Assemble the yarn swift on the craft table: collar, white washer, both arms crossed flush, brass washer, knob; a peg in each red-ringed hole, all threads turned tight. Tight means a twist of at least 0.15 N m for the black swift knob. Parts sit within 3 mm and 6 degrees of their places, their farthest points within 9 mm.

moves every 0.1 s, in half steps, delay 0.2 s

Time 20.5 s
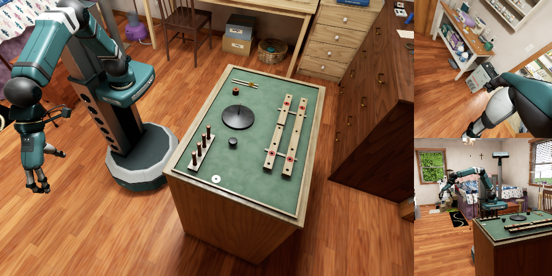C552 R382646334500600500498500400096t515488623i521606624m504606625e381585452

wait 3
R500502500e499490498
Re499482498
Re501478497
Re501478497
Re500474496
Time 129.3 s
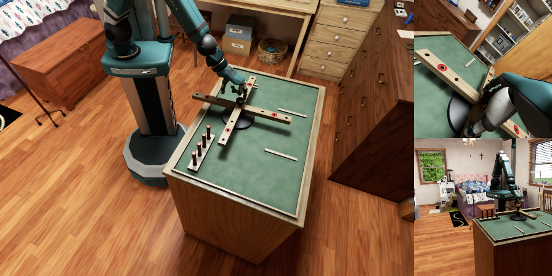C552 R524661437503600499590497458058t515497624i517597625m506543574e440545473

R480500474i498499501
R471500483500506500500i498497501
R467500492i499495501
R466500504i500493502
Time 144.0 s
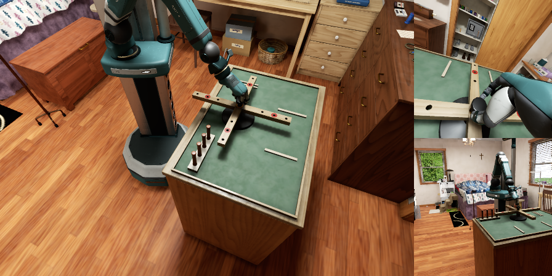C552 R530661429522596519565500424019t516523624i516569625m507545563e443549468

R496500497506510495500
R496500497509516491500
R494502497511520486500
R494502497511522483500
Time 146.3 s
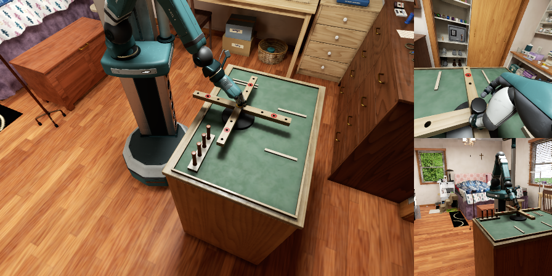C552 R530662429542588523548500412029t515516624i516577625m507543571e442549467

R500496500
R497482499500500500500
R495468496t500505500i499496500
R483466484497500504500
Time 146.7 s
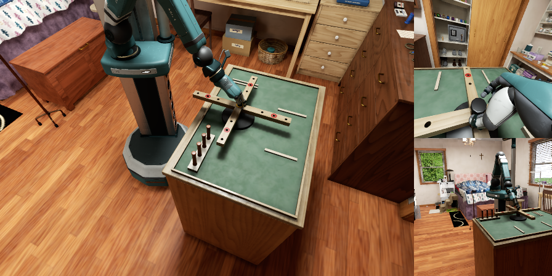C552 R530661429542588523548500412029t515516624i516577625m507543574e442548468

R469472471494500505500i500496500
R458482459489496510500t500504500i500495500
R456492453486492516500
R456498455485488519500t500503500i500496500
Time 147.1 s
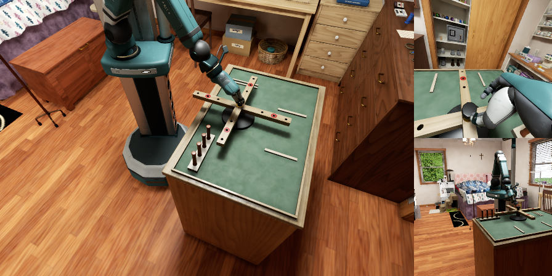C552 R525655425540589520548498412023t515520624i515573625m507543574e437545469

R460500458483486520500t500499500i500499500
R461502459483484520500t500504499i501495499m500500499
R461502459483482520500t500502500i500499500m500501500
R463504458486482521500t500504499i500496499
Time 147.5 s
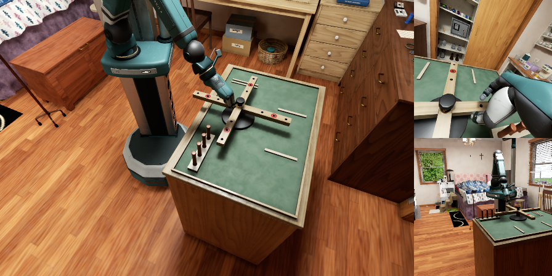C552 R516655416526596513556496417019t515523624i515569625m507543574e433544467

R463504458486484521500t501509498i501490498m500500497
R460506458488484520500t500501500i500499500m499500500
R456510455488484520500t500505499i500496499m500500499
R453514452489488517500t499495502i499507502m500500502
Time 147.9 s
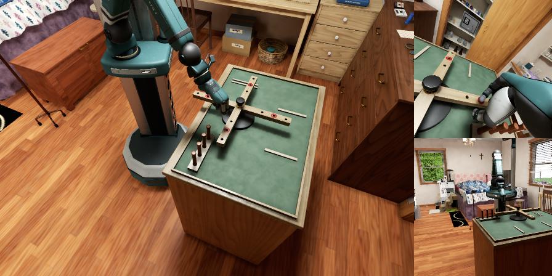C552 R507656406509599504567497426008t516530623i516562624m506543572e431544464

R452522451491494514500i499505501
R463534463
R477544478
R491546491
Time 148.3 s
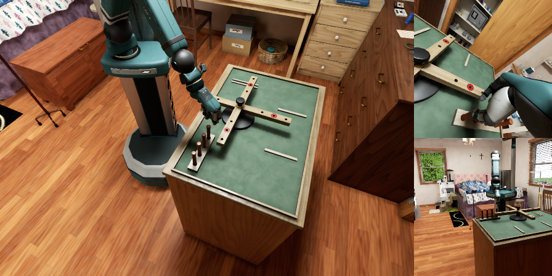C552 R498659398500600499572499430014t515526624i515567625m507543574e430545461

R496540497500500500500
R497524499
hold
hold
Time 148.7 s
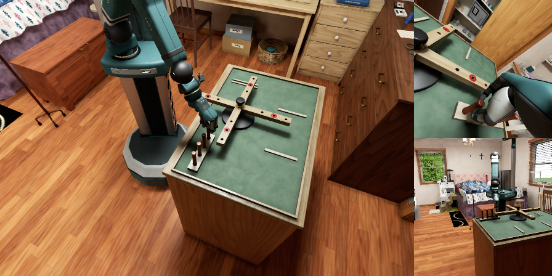C552 R496668396499600498571500430016t515525625i515568625m507543574e433548456

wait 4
R501498502
hold
hold
R500500500
hold
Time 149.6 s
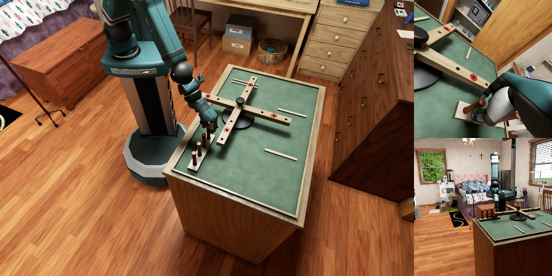C552 R496668396499600498571500430016t515525625i515568625m507543574e434549456

R500504500
R503512501
R503514501t500507500i500496500
hold
Rt500506500i500496500
Rt500506499i500495500
